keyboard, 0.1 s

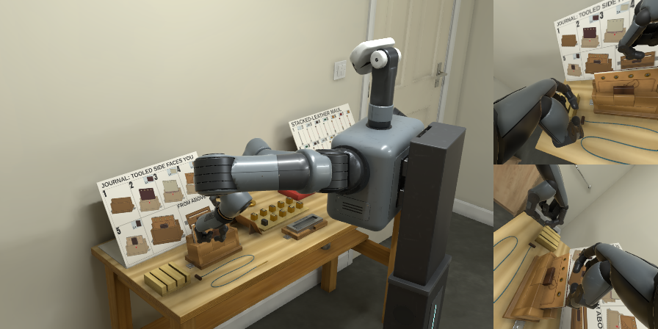R -80 873 1709, -21 97 13, -87 -13 -48, 9, tips 17 27 108, 25 63 109, 6 44 75, -13 40 67. L -103 912 1534, 9 97 24, 97 -4 -23, 5, tips 17 -32 108, 25 -61 109, 6 -44 75, -13 -40 67. Base. Camera 1058, 0 39 92, 100 -1 0

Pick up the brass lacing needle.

R> a10 s1 k4 x1 thumb 0 -4 -1 index 0 0 -1 L> d18 f11 w7 k2 e4 j1
